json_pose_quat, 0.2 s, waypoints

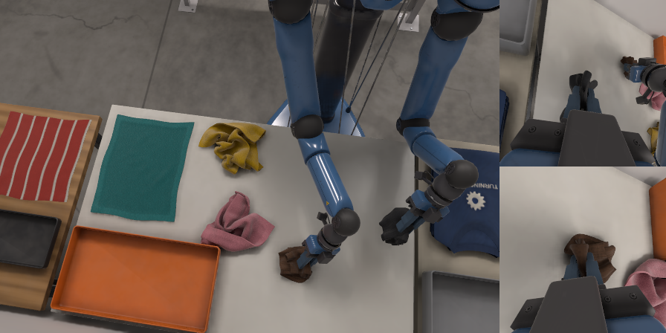R 716 -70 867, 49 -36 -80, 13 -87 47, 17. L 583 197 965, 54 -35 -76, -11 -93 35, 14. Base. Camera 810 -212 2039, -31 -6 -95, -14 99 -1
{"right": {"position": [0.716, -0.070, 0.867], "rotation": [0.220, 0.940, 0.122, 0.230], "gripper": 0.017}, "left": {"position": [0.583, 0.197, 0.965], "rotation": [0.186, 0.939, 0.000, 0.289], "gripper": 0.014}, "base": [0.000, 0.000, 0.000]}

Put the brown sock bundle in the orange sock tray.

{"right": {"position": [0.716, -0.069, 0.864], "rotation": [0.216, 0.941, 0.121, 0.229], "gripper": 0.011}, "left": {"position": [0.584, 0.197, 0.965], "rotation": [0.186, 0.939, -0.001, 0.289], "gripper": 0.010}}
